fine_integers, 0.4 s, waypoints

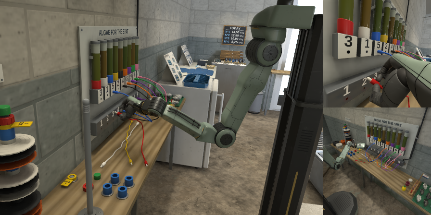R 706 47 950, 68 -8 -73, 36 -83 42, 2, tips 24 40 129, 24 68 131, 8 54 76, -13 51 67. Camera 252 1183 1400, 20 -93 -31, -97 -23 5
70589,4665,95040,25857,7294,9840,181,2366,3992,12869,2449,6765,13079,823,5401,7570,-1339,5142,6750

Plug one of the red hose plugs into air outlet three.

71470,-11,88893,25516,3475,7473,0,2475,4945,12419,2622,5914,12583,825,5337,7599,-1334,5062,6794
